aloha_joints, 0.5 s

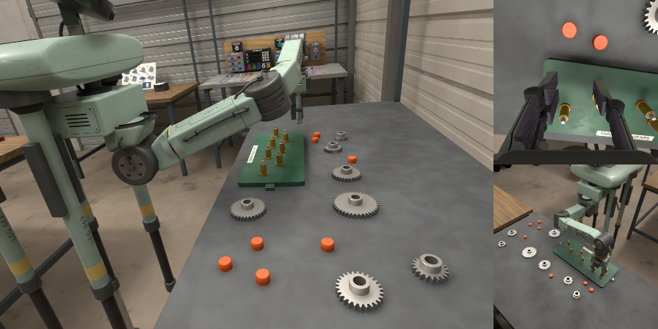R joints -6 108 -80 75 -74 104 -103, 626 414 91, -1 0 -100, 13 -99 0, 47. Torso joints 565. Base. Camera 639 -640 387, -19 89 -41, 98 16 -11
[-0.111, 1.886, -1.398, 1.303, -1.297, 1.815, -1.799, 0.39, 0.565, 0.000, 0.000, 0.000]

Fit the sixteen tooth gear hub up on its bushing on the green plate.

[-0.222, 1.860, -1.487, 0.815, -1.412, 1.831, -2.206, 0.39, 0.565, 0.000, 0.000, 0.000]
